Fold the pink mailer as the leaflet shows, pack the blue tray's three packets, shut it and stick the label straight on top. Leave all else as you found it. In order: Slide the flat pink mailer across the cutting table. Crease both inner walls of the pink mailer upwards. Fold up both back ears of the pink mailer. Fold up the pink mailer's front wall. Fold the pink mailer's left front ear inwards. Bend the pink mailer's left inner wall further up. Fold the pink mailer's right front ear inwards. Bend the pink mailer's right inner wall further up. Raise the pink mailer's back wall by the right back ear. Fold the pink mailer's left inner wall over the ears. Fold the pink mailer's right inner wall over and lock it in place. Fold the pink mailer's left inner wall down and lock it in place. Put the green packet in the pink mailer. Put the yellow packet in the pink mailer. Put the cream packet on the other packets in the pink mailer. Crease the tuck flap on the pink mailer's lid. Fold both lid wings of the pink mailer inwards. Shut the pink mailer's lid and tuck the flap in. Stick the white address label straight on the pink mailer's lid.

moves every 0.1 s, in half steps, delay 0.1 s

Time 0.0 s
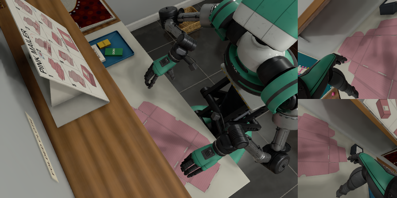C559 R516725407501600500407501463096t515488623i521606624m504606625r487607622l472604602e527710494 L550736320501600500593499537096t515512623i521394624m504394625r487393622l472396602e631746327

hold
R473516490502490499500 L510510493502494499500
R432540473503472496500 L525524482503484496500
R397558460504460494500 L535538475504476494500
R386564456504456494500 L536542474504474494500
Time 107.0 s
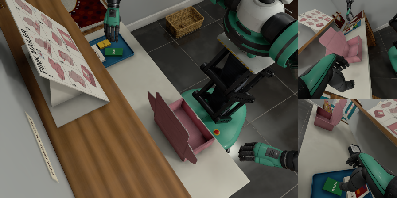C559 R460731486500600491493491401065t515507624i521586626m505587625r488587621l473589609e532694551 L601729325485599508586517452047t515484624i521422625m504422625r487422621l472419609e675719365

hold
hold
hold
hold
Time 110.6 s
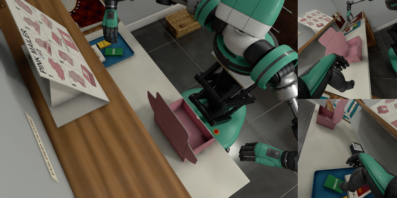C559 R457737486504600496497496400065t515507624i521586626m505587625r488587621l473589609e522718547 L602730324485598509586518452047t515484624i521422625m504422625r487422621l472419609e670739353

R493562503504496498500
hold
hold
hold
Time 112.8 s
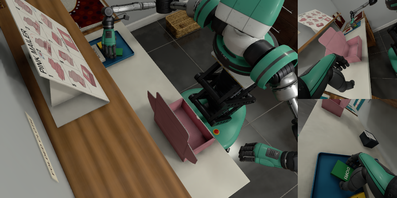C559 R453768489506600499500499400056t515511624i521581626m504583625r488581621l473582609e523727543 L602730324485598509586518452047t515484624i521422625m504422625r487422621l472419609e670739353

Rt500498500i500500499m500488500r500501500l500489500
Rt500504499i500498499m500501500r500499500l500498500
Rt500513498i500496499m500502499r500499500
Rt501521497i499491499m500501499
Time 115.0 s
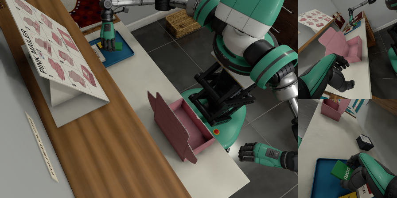C559 R453755489507600500500500400046t515514624i521575626m504576625r487575621l472571609e521723544 L602730324485598509586517452047t515484624i521422625m504422625r487422621l472419609e670739353

R537408461500510500500
R567440431500516500500
R588472410499520498500
R597488401499522498500
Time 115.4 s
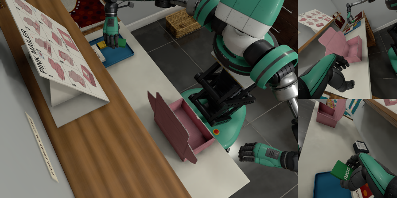C559 R462740479506600500493500400046t515514624i521575626m504576625r487575621l472571609e522720546 L602730324485598509586517452047t515484624i521422625m504422625r487422621l472419609e670739353

R600496398499524498500e516488524
R601496395497526499500
R601496395497524499500
R601496395497524499500t499518497i500489498m500496499
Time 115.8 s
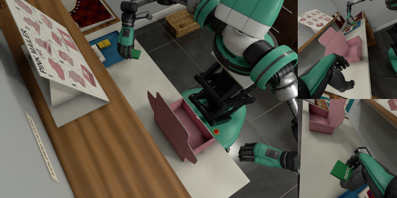C559 R482739459507600499476500403046t515514624i521575626m504576625r487575621l472571609e525718550 L602730324485598509586517452047t515484624i521422625m504422625r487422621l472419609e670739353

R599496396499524498500
R599496396499524498500
R599496396497524499500
R600496398497524499500
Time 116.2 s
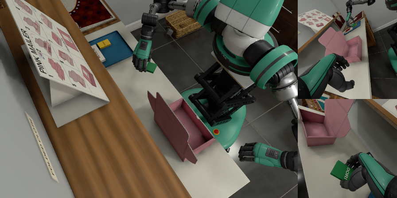C559 R502738438507600498460500408046t514514624i521575626m504576625r487575621l472571609e519724540 L602730324485598509586517452047t515484624i521422625m504422625r487422621l472419609e670739353

R596494395499524498500
R593494392500526500500
R586496387500526500500
R579498381498526501500
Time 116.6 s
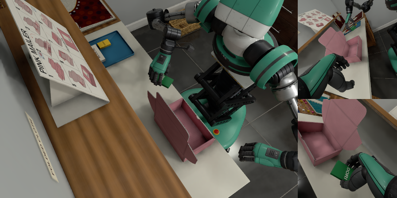C559 R521737416506600496445500417046t514514624i521575626m504576625r487575621l472571609e511730515 L602730324485598509586517452047t515484624i521422625m504422625r487422621l472419609e670739353

R570500376499526498500
R566500372499526498500e523478348
R560500370499526498500e528450358
R559500368498526501500e529418374
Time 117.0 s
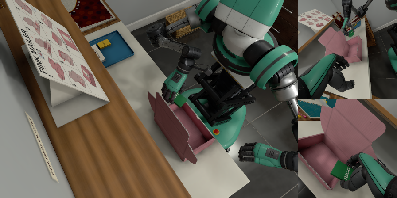C559 R535737391506600496431501428046t514514624i521575626m504576625r487575621l472571609e512728483 L602730324485598509586517452047t515484624i521422625m504422625r487422621l472419609e670739353

R555500368498526501500e541406381
R554502371498526501500e561414385
R551520383497524499500e568430401
R542538403497520499500e565444423
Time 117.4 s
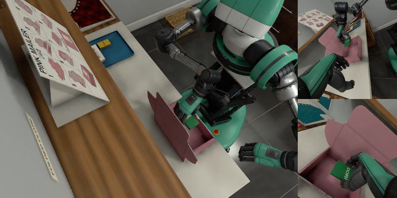C559 R546738365503600495419500442046t514514624i521575626m504576625r487575621l472571609e521711458 L602730324485598509586517452047t515484624i521422625m504422625r487422621l472419609e670739353

R522532443e541466456
R505512478
R497500499498500496500
hold
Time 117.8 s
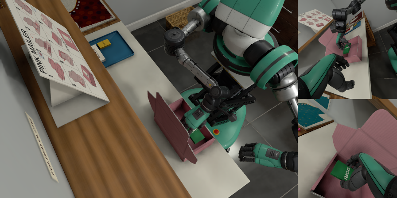C559 R550743355503600494415499447046t514514624i521575626m504576625r487575621l472571609e531704447 L602730324485598509586517452047t515484624i521422625m504422625r487422621l472419609e670739353

hold
R500540500e496498502
R500578500t501518497r500498500e495510504
R496602502e499540503
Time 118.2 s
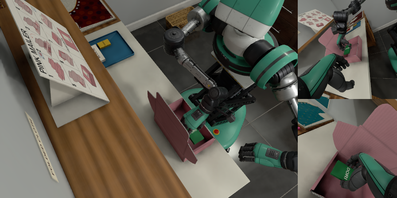C559 R550748355504600494415500447046t514514624i521575626m504576625r487575621l472571609e530704448 L602730324485598509586518452047t515484624i521422625m504422625r487422621l472419609e670739353

R496598502e503554501
R498580501
R500556500
R500528500
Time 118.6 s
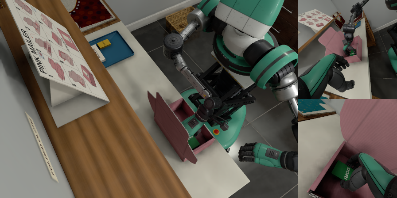C559 R550766355504600494415500447046t514514624i521575626m504576625r487576622l472571609e530712448 L602730324485598509586517452047t515484624i521422625m504422625r487422621l472419609e670739353

hold
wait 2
R500500500t501514499i500492499m500497500
R501498502t500505500i500497500m500499500r500499500
R503496501t500499500i500501500m500501500r500501500l500501500
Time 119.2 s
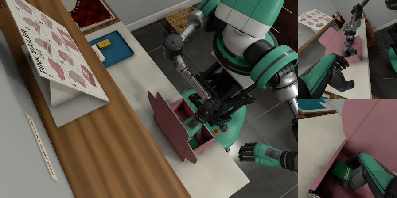C559 R549768355504600494415500447047t515513624i521575626m504575625r487576622l472571609e530714448 L602730324485598509586517452047t515484624i521422625m504422625r487422621l472419609e670739353

R500492500t500499500i500501500m500501500r500502500l500502500
R500480500t500499500i500502500m500502500r500503500l500503500
R500462500t500498500i500502500m500503500r500503500l500503500
R501424502t500495500i500507500m500506500r500507500l500507500
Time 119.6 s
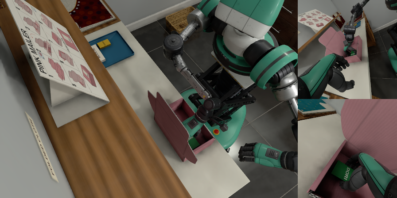C559 R550765355504600494415500447052t514511625i521577626m504578625r487578622l472574609e530713448 L602730324485598509586517452047t515484624i521422625m504422625r487422621l472419609e670739353

R500388500i500508500m500507500r500508500l500514500e496440497
R500366500t500498500m500506500e499410498
R498370510500502500500e500394504
R478414552500514500500e474422534
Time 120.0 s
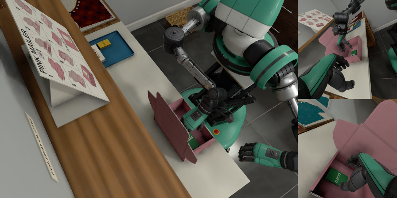C559 R550743355504600493415500447063t514507625i521585626m504585625r487586622l472588609e530702448 L602730324485598509586517452047t515484624i521422625m504422625r487422621l472419609e670739353

R458464597500524500500e449442566
R443494627502530499500e435462588
R440498635502532499500e438478593
R442500634502532499500e443496595
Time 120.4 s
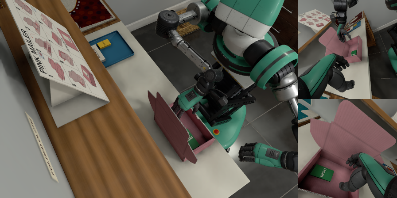C559 R541735374503600493408500462063t514507625i521585626m504586625r487586622l472588609e522688459 L602730324485598509586518452047t515484624i521422625m504422625r487422621l472419609e670739353

R444500630502532499500e449502599
R442500631502532499500e463482604
R441502632502532499500e472474610
R434500628502532499500e483464619
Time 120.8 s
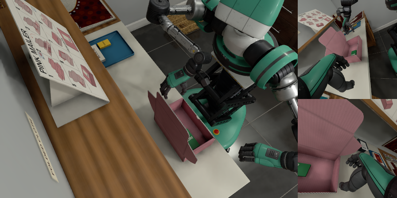C559 R530735400501600492401500483063t514507625i521585626m504586625r487586622l473588609e511687479 L602730324485598509586518452047t515484624i521422625m504422625r487422621l472419609e670739353

R430500624502532499500e491476617
R421502619502534499500e495496615
R414504613502534499500e500514613
R407506608502534499500e506522606
